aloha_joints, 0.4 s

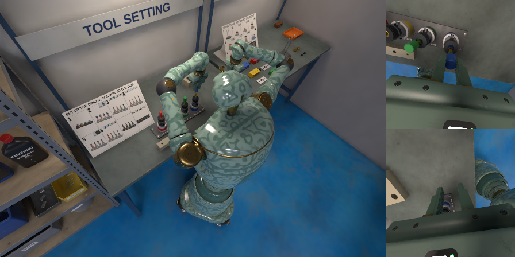R joints 141 78 -112 126 -116 127 -88, 351 -352 246, 0 0 -100, -100 -2 0, 30. L joints 119 -14 -99 69 146 -103 111, 428 -136 217, 1 1 -100, -2 -100 -1, 21. Torso joints 315. Base. Camera -184 490 1069, 39 -40 -83, -64 -76 7
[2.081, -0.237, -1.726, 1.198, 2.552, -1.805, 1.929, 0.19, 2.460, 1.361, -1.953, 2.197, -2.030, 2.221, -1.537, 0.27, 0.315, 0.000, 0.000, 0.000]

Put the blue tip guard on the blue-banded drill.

[2.068, -0.237, -1.732, 1.205, 2.535, -1.791, 1.928, 0.00, 2.460, 1.361, -1.953, 2.198, -2.030, 2.221, -1.536, 0.27, 0.315, 0.000, 0.000, 0.000]
